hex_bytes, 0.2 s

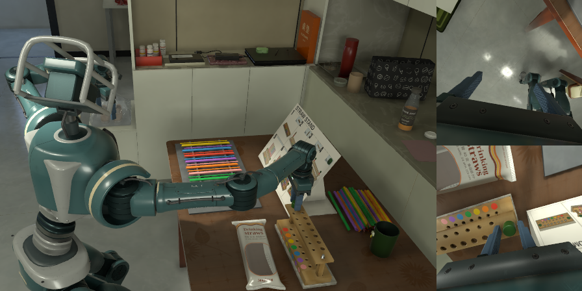R 306 886 1095, 1 100 0, -14 0 99, 35. L -438 794 1546, 0 100 0, 67 0 -74, 110. Base. Camera 1766, 2 52 85, 100 -4 0

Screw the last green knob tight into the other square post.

85A8506CF7FE803766AD6800800800800800800000800800800
